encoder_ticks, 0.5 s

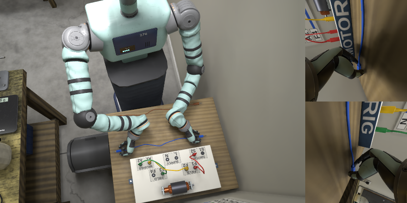R joints 71 25 -110 87 79 -124 130, 438 -203 870, -10 -75 -66, 99 -13 0, 12, tips 12 22 104, 13 57 105, 5 36 62. L joints 24 15 -40 85 -1 -101 54, 489 214 870, 9 75 -65, -99 12 0, 12, tips 12 -22 104, 13 -57 105, 5 -36 62. Torso joints 359. Base. Camera 629 -111 2032, -33 12 -94, 30 96 2
2856,2332,802,3038,2949,639,3530,12,12,22,104,13,57,105,5,36,62,2320,2222,1588,3016,2037,896,2659,12,12,-22,104,13,-57,105,5,-36,62,359,0,0,2048

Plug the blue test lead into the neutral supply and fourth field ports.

2856,2333,802,3039,2946,642,3528,5,12,26,104,13,50,105,5,36,63,2320,2222,1587,3012,2037,898,2660,3,13,-28,105,14,-50,106,5,-36,63,359,0,0,2048
